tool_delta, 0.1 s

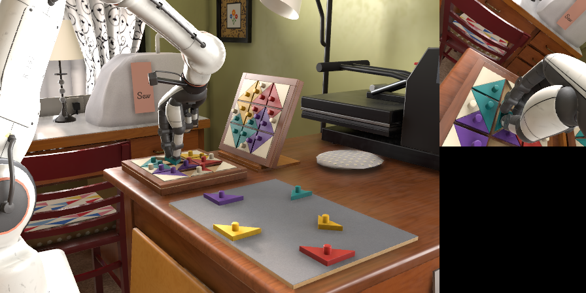R -118 302 1155, -1 100 2, -44 -2 90, 0, tips 21 56 176, 34 76 178, 8 79 178, -15 61 79, -31 60 72. Camera 371, 0 24 97, 100 0 0

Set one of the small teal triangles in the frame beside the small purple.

R500499505500500499499t499508497i499497499m500495498r500500500l501500500
